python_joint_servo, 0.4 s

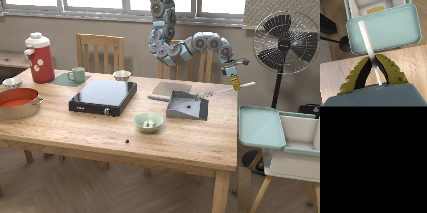R joints -63 4 24 32 59 -34 3, 305 451 143, -1 39 -92, 100 4 0, 10. Torso joints 314. Base. Camera 1860 350 819, -87 -18 -46, -20 98 0
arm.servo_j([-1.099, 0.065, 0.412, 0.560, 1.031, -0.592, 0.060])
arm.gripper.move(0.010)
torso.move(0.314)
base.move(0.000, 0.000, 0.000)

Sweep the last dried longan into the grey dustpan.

arm.servo_j([-1.038, 0.057, 0.493, 0.565, 1.128, -0.572, 0.201])
arm.gripper.move(0.004)
